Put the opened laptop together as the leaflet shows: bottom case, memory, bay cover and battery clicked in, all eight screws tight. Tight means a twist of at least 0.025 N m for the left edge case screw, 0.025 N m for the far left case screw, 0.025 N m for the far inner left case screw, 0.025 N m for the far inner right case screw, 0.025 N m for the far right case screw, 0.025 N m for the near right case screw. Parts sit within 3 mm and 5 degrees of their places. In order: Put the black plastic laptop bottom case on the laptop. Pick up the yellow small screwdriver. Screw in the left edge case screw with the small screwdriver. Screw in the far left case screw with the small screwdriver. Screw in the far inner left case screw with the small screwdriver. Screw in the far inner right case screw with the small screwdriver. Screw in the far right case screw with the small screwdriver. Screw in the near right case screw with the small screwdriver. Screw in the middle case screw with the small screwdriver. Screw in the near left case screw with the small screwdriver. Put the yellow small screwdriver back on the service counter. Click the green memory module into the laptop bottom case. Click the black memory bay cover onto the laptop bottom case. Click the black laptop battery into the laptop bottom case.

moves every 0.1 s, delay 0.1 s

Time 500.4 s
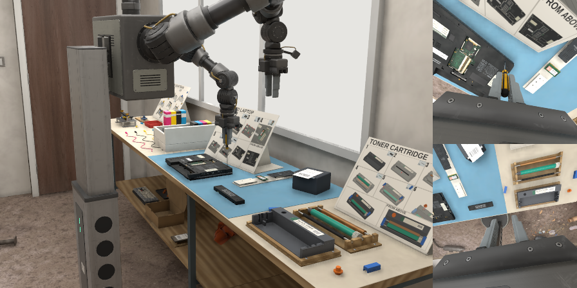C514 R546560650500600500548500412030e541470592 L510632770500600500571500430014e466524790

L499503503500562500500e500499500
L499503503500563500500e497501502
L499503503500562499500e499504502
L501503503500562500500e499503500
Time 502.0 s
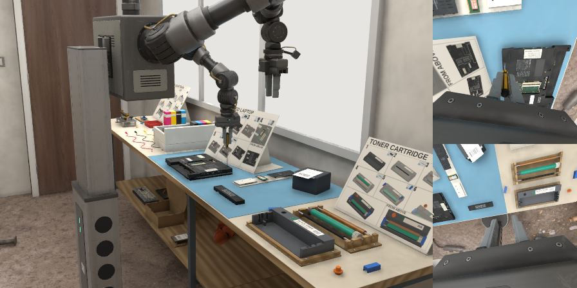C514 R546560650500600500548500412030e541470592 L510632772500600500402500481014e467522789

hold
L500500500
L500498501500496500500
L499497500500476500500
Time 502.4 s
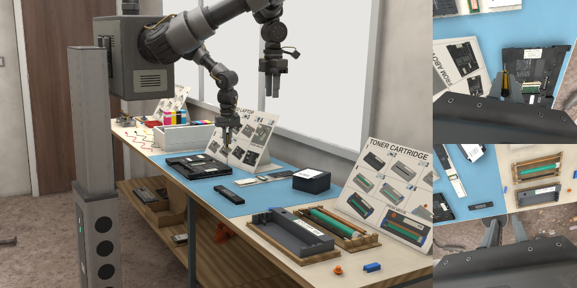C514 R546560650500600500548500412030e541470592 L510632772500600500402500481014e467522789

L499498500500454500500
L498499499500442500500
L498500499500440500500
L499500499500440500500
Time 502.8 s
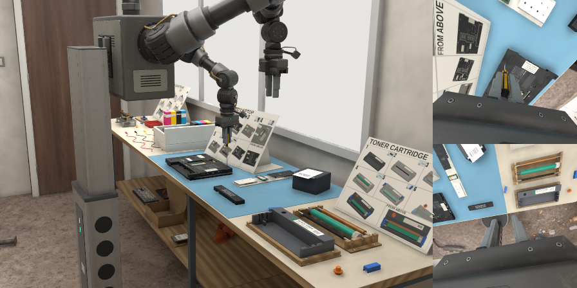C514 R546560650500600500548500412030e541470592 L510631772500600500432500426014e465525791

L499500498500439500500
L500500498500439500500
L500500498500439500500
L500500499500439500500
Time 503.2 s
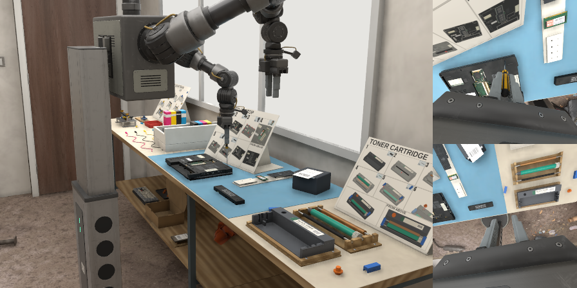C514 R546560650500600500548500412030e541470592 L510632771500600500511500401014e462531792

L500500499500439500500
L501500498500439500500
L501500498500439500500
L502500499500439500500e500510497
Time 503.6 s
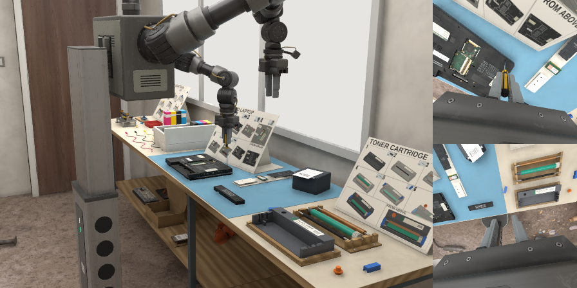C514 R546560650500600500548500412030e541470592 L510631770500600500583500444014e459537793

L502500500500439500500e502502498
L501500499500439500500e503498498
L501500500500439500500e503499498
L501500501499439500500e501501499
